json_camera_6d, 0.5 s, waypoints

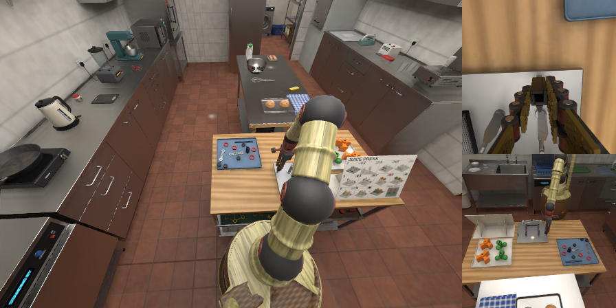R 334 81 1047, 1 62 78, -1 -78 62, 20. Base. Camera 1792, 0 -63 -78
{"arm": {"position": [0.334, 0.081, 1.047], "rotation": [-1.000, 0.016, 0.000, -0.012, -0.782, 0.623], "gripper": 0.020}, "base": [0.000, 0.000, 0.000]}

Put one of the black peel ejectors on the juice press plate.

{"arm": {"position": [0.333, 0.101, 1.070], "rotation": [-1.000, 0.014, -0.003, -0.013, -0.781, 0.625], "gripper": 0.000}, "base": [0.000, 0.000, 0.000]}
